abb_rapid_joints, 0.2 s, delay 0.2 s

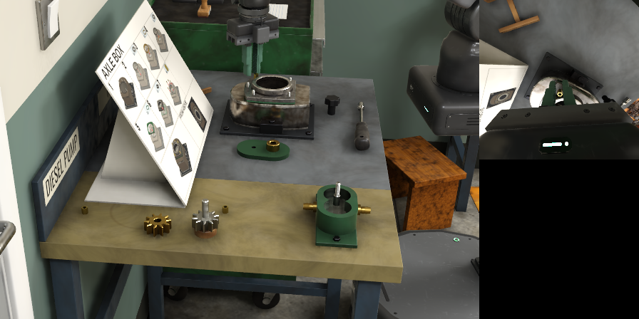R joints -15 44 76 0 60 79, 607 82 951, 0 0 -100, -90 -44 0, 13. Torso joints 475. Base. Camera 775 1700 1608, -8 -87 -48, -100 8 2
MoveAbsJ [-15.3,44.0,76.3,0.0,59.7,79.2], vmax, fine, tool0;
g_MoveTo 13.1;
Set_torso [475.5];
Set_base [0.0,0.0,0.0];

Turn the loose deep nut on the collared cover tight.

MoveAbsJ [-16.7,43.2,78.0,0.0,58.8,80.6], vmax, fine, tool0;
Set_base [0.0,-0.4,0.0];
